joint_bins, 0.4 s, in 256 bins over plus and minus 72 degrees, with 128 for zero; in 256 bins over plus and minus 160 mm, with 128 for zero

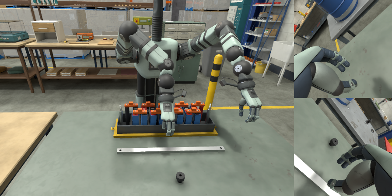R joints 127 5 37 92 46 2 8, 599 -118 120, 0 0 -100, 97 -25 0, 35, tips 13 15 104, 20 63 106, 5 63 105, -8 34 55. L joints 129 16 29 77 30 -13 -22, 665 193 177, 1 0 -100, -100 0 -1, 28, tips 12 -19 104, 20 -59 106, 5 -59 105, -9 -33 55. Torso joints 786. Base. Camera 1114 -366 572, -85 25 -47, 27 96 2

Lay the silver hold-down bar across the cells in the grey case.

127 128 127 126 127 127 127 112 128 128 128 128 128 128 128 128 128 128 128 128 126 127 128 125 128 127 128 89 128 128 128 128 128 128 128 128 128 128 128 128 128 106 176 111
